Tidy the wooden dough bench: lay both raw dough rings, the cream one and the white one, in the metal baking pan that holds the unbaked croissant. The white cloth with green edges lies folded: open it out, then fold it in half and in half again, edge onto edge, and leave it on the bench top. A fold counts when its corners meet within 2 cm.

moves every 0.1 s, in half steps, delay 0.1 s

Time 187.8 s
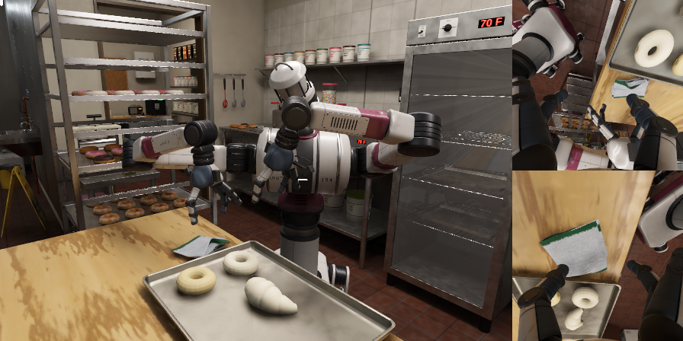C515 R467592476507600494567500574089t500445645i523602629m500553647r477603629e400558526 L508572466475594523433500426090t500554645i523401633m500447647r477397629e601531456

R545536479
R530538482
R515534484
R508530485
R504524489
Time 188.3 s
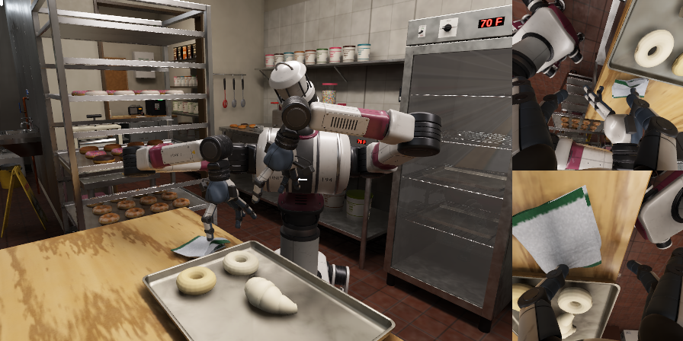C515 R476601471508600494567500574089t500445645i523602629m500553647r477603629e405560514 L508572466475594523433500426090t500554645i523401633m500447647r477397629e601531456

R504520489
R503518492
R500518494
R499512498
R500506500
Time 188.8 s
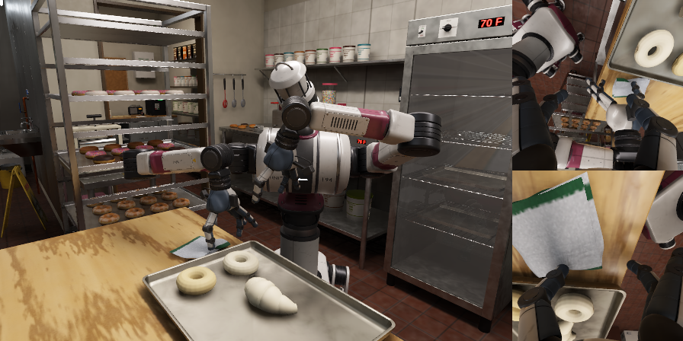C515 R477606469508599494567500574089t500445645i523602629m500553647r477603629e405562513 L508572466475594523433500426090t500554645i523401633m500447647r477397629e601531456

hold
hold
hold
R500496500
R500490500
R500480500
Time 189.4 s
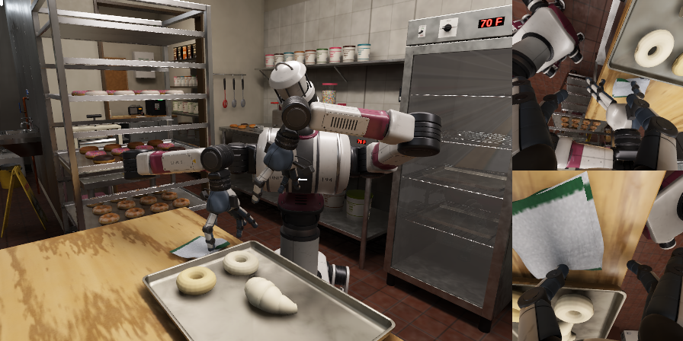C515 R477606469508599493567500574090t500445645i523602629m500553647r477603629e405562513 L508572466475594523433500426090t500554645i523401633m500447647r477397629e601531456

R498472501
R493464504e500492503
R481456506e495488512
R465450515e487486530
R449450524e480488547
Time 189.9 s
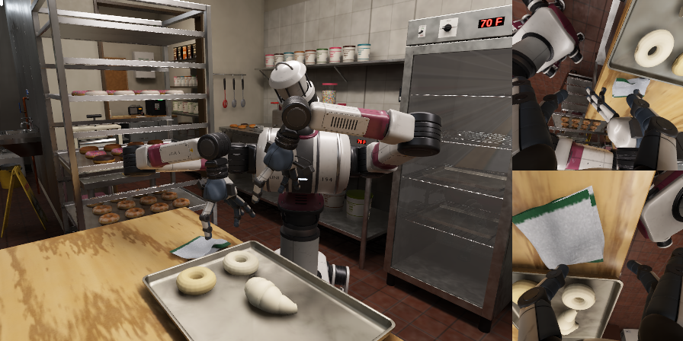C515 R474597470508599493567500574090t500445645i523602629m500553647r477603629e405560514 L508572466475594523433500426090t500554645i523401633m500447647r477397629e601531456

R433456530
R421462535
R413466537
R411468538
R417472536
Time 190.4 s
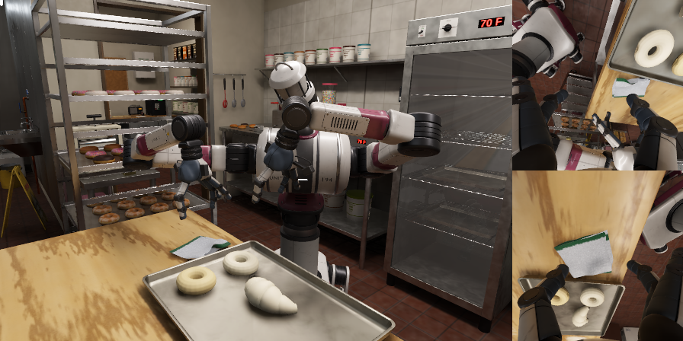C515 R454586478508599493567500575090t500445645i523602629m500553647r477603629e398558532 L508572466475594523433500426090t500554645i523401633m500447647r477397629e601531456

R429478531
R448486522
R468490515
R485496508
R496498501
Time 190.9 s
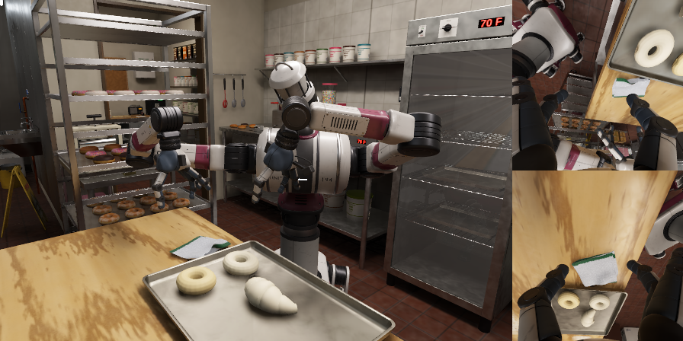C515 R440582485508599493567500574090t500445645i523602629m500553647r477603629e396560547 L508572466475594523433500426090t500554645i523401633m500447647r477397629e601531456

hold
hold
hold
hold
hold
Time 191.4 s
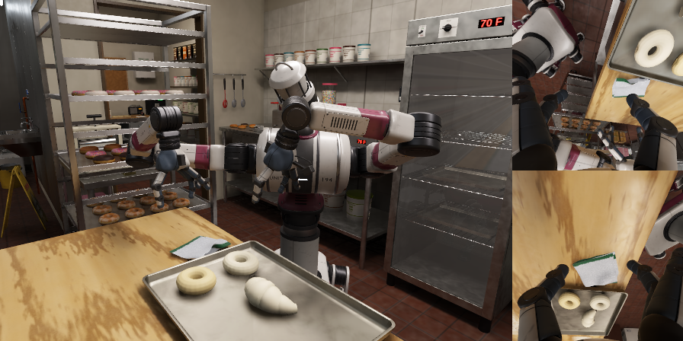C515 R440581485508599493567500574090t500445645i523602629m500553647r477603629e396559548 L508572466475594523433500426090t500554645i523401633m500447647r477397629e601531456

hold
hold
hold
hold
hold
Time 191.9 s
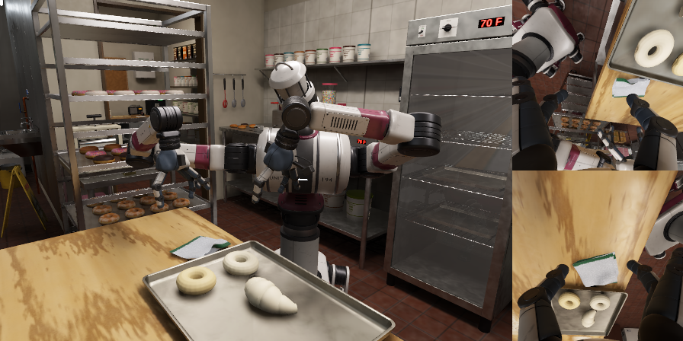C515 R440581485508599493567500574090t500445645i523602629m500553647r477603629e396559548 L508572466475594523433500426090t500554645i523401633m500447647r477397629e601531456

done
